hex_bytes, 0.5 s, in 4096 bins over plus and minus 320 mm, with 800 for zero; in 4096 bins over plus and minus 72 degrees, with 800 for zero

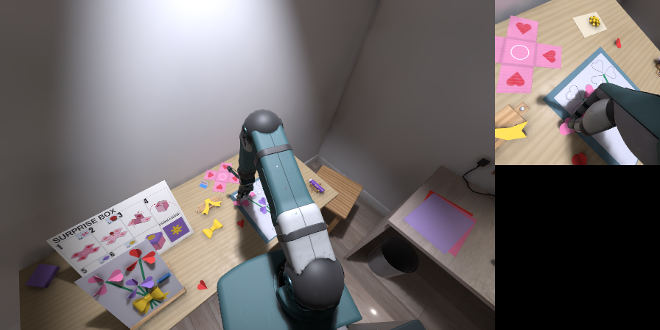R -41 905 517, -47 81 -35, 61 59 53, 0, tips 15 41 124, 17 52 125, 7 45 62. Base. Camera 962, 0 78 63, 100 0 0

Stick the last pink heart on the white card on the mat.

8A092373E7F17EC7CBFFF800800800800800800800800800800800800
